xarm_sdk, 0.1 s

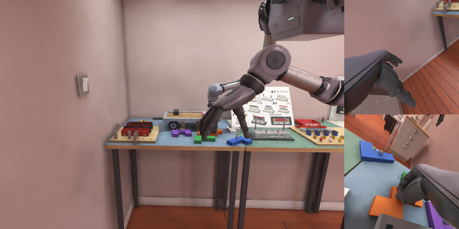R 263 -338 21, 0 0 -100, 15 99 0, 5, tips 15 36 124, 21 57 125, 5 56 125, -11 40 61, -27 38 55. L 340 301 222, -1 9 -100, -100 4 2, 96, tips 15 12 123, 26 -105 124, 5 -106 125, -16 -106 122, -40 -102 103. Base. Camera 463 843 415, 5 -97 -24, -100 -5 0
right.set_servo_cartesian([263.5, -338.0, 21.0, 179.8, -0.2, 171.5])
right.set_gripper_position(46)
right.move_thumb(15.2, 36.2, 124.4)
right.move_index(21.3, 56.7, 125.2)
right.move_middle(5.0, 56.2, 125.5)
right.move_ring(-11.4, 40.2, 60.9)
right.move_little(-27.2, 38.0, 54.9)
left.set_servo_cartesian([339.9, 300.8, 222.2, 179.0, 5.2, -92.5])
left.set_gripper_position(850)
left.move_thumb(15.0, 12.0, 123.1)
left.move_index(25.9, -105.4, 124.4)
left.move_middle(5.0, -106.2, 125.3)
left.move_ring(-16.1, -106.3, 121.7)
left.move_little(-39.7, -102.0, 103.2)
base.move(0.0, 0.0, 0.0)

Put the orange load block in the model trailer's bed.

right.set_servo_cartesian([264.4, -336.9, 25.0, 179.8, -0.2, 171.5])
right.set_gripper_position(0)
right.move_thumb(17.1, 54.2, 118.4)
right.move_index(20.3, 47.7, 122.2)
right.move_middle(5.0, 48.1, 121.4)
right.move_ring(-11.4, 40.2, 58.7)
right.move_little(-27.2, 39.0, 52.9)
left.set_servo_cartesian([340.0, 300.8, 222.2, 179.0, 5.2, -92.5])
base.move(0.1, -0.1, 0.0)
